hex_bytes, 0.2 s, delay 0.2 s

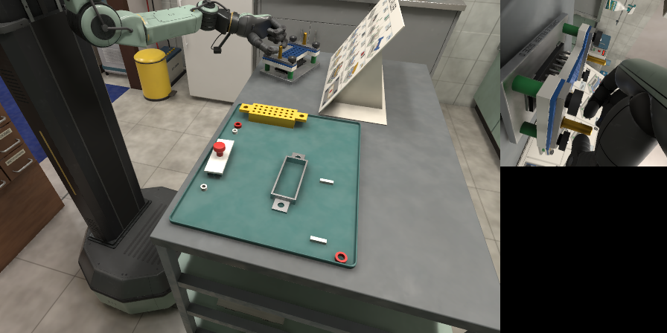R 110 389 995, 75 37 -55, 61 -7 79, 14, tips 22 33 129, 23 80 131, 8 52 89, -13 48 80. Camera 1370, 1 68 74, 100 -1 0

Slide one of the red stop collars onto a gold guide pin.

7477FB7B982380C7F4E0F800800800800800800800800800800800800
